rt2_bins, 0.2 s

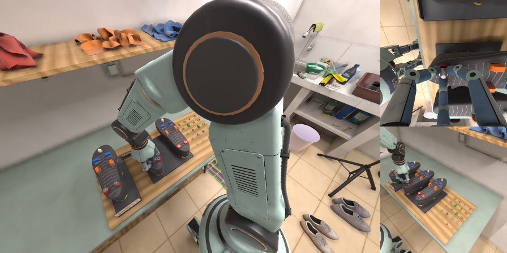R 355 152 177, 0 0 -100, 85 -52 0, 13, tips 0 -15 146, 12 8 146, -13 7 146. Base. Camera 34 163 714, 53 -40 -75, -60 -80 0

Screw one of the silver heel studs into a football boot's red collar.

0 128 127 128 128 128 47 255 128 128 128 128 128 128 128 128 128 128 128 128
